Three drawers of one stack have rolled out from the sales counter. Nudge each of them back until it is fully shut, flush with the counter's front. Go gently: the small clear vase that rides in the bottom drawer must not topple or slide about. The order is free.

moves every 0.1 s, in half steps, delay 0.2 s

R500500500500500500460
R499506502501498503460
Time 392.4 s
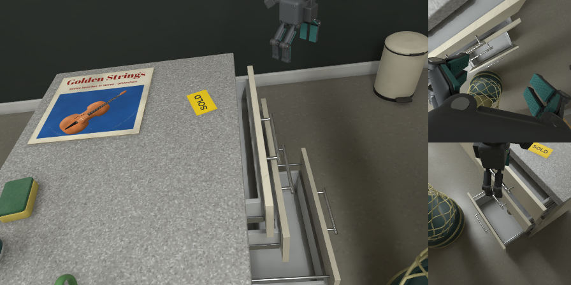C546 R536624449500600499571501571112e630508400

R498518503502492508460
R498532508506486515460
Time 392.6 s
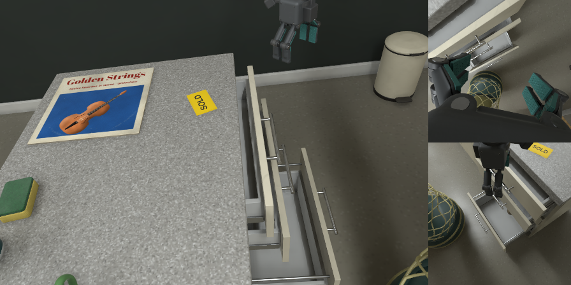C546 R536624450499600499570501571089e630508400

R496544511509480521460
R496550511510476524460
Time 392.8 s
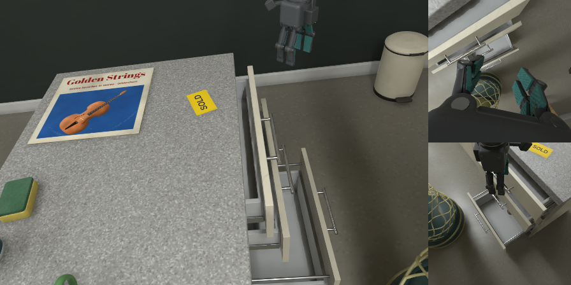C546 R536628450494600501567503574054e632508402

R493554512510476524468
R491554511511476525500
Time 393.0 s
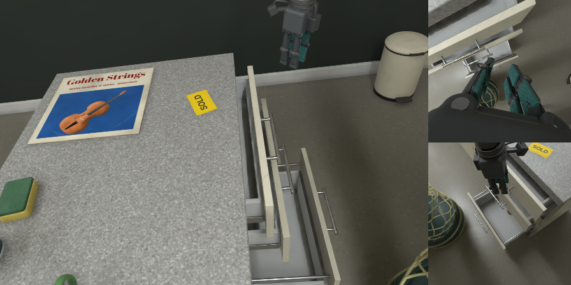C546 R535633452485599504560506580016e634508406

R490554510511476525500
R490550510511476525500
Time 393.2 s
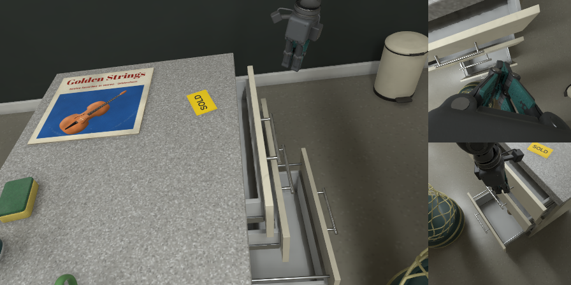C546 R534639453476597506552507585000e636509411

R487552511509476526500
R485552510509476526500
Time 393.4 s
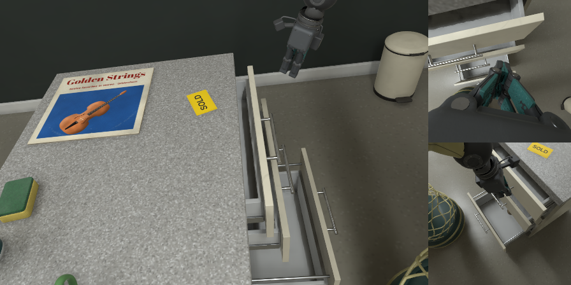C546 R533645454467594508543508590000e637511416

R485552510510476526500
R482550508511476525500
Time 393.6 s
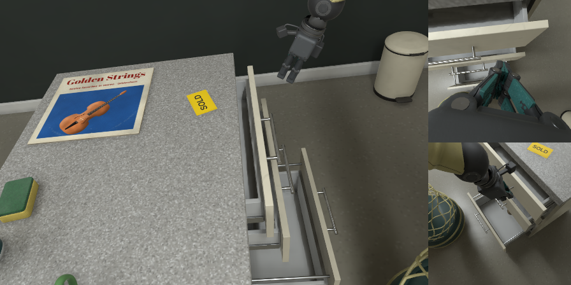C546 R532650455458591507534508593000e638514424

R480550507510476524500
R477550508509476526500
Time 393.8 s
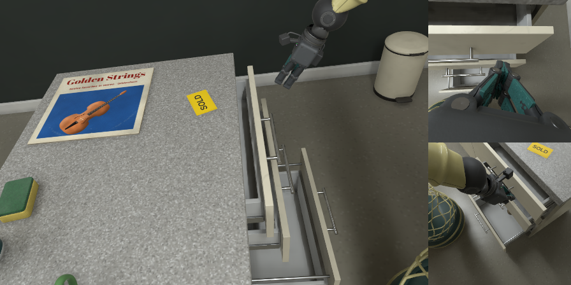C546 R530656456450586507525507597000e639518432

R476550505510476526500
R474548506510476524500
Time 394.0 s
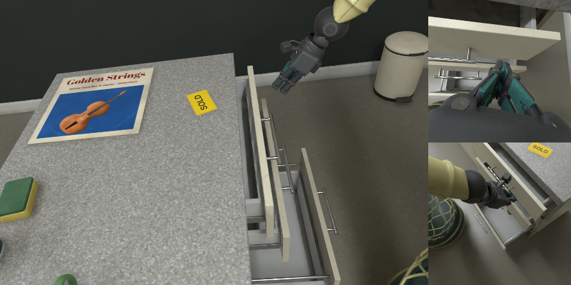C546 R527661457442581505516505599000e640523441

R469546503509478521500
R472538505505486516500
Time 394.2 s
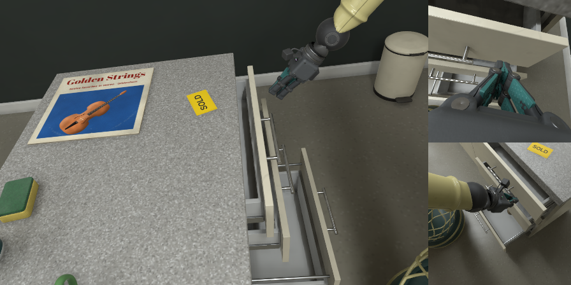C546 R525666458435576503507502600000e640530449

R478528502502494508500
R485516498
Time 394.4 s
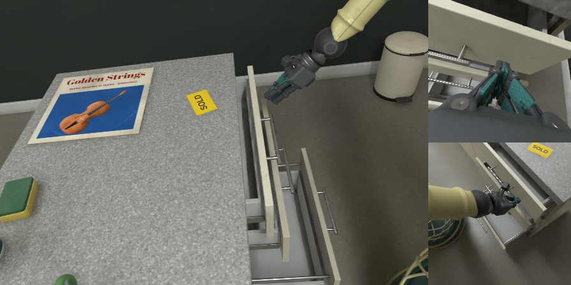C546 R522671459430571500501500600000e640537456

hold
hold
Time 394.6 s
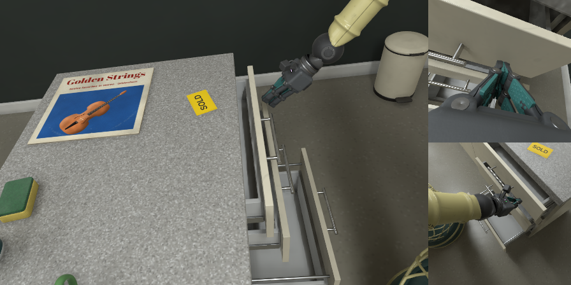C546 R520673459429571500500500600000e638539457

hold
hold
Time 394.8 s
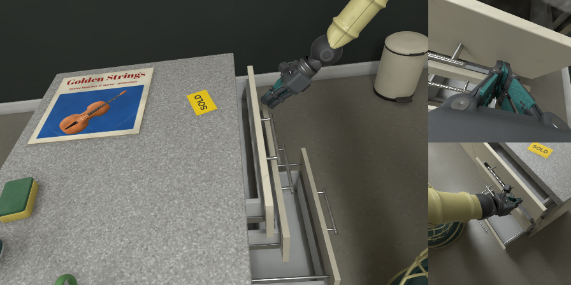C546 R520673459429571500500500600000e638539457

hold
R493500501
R484498500
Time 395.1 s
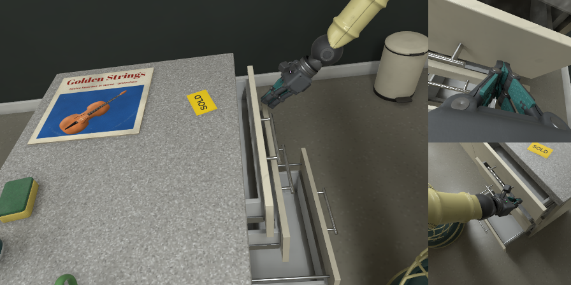C546 R520673459429571500500500600000e638539457

R473500499
R462500499
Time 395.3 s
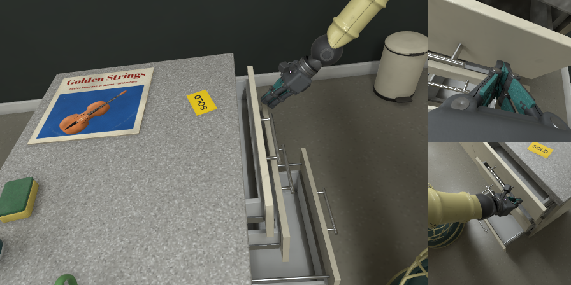C546 R519673459429571500500500600000e637540457

R450500499
R438500500
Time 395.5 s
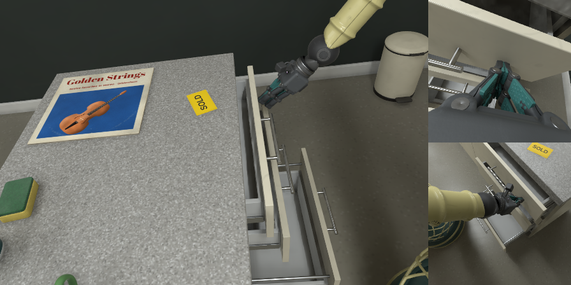C546 R516673459429571500500500600000e634541456

R435500498
R436500499
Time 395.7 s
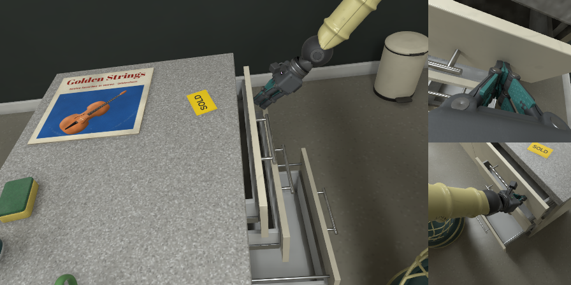C546 R510673459429571500500500600000e630543455

R448498498
R459498500
